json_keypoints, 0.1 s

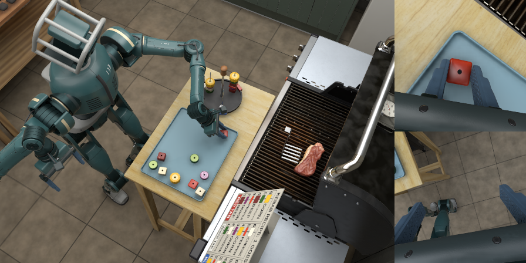R 304 -361 285, 29 -1 -96, 0 -100 1, 110. L 599 203 34, 50 29 -82, 50 -86 0, 33. Base. Camera 943 -515 1453, -27 40 -87, 83 56 0
{"right": {"points": [268.2, -360.4, 399.5, 303.4, -296.3, 284.2, 303.6, -426.3, 285.4]}, "left": {"points": [538.7, 168.6, 131.7, 611.9, 180.2, 33.7, 585.3, 225.7, 33.4]}, "base": [0.0, 0.0, 0.000]}

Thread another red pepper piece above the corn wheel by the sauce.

{"right": {"points": [268.1, -360.5, 399.5, 303.3, -296.4, 284.2, 303.6, -426.4, 285.4]}, "left": {"points": [531.8, 174.2, 162.2, 603.1, 187.0, 63.6, 579.9, 228.4, 63.6]}}
